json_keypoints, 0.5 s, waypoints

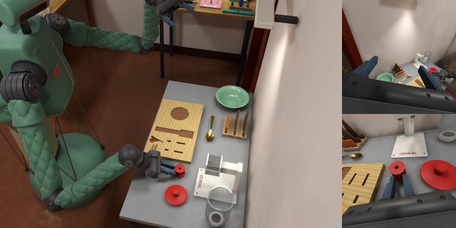R 739 -469 831, 84 7 -54, 8 -100 0, 20. L 762 73 1246, 71 -68 -17, -71 -68 -20, 110. Base. Camera 759 -1217 1958, -3 69 -72, 100 4 0
{"right": {"points": [638.2, -476.8, 896.5, 736.9, -448.6, 831.2, 740.2, -488.7, 831.1]}, "left": {"points": [676.9, 155.4, 1267.0, 716.1, 29.0, 1233.6, 807.8, 117.6, 1259.1]}, "base": [0.0, 0.0, 0.000]}

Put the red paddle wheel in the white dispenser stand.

{"right": {"points": [647.8, -475.7, 889.7, 747.4, -457.4, 824.5, 749.0, -477.5, 824.5]}, "left": {"points": [676.8, 155.4, 1267.3, 716.0, 29.0, 1233.9, 807.6, 117.6, 1259.4]}}
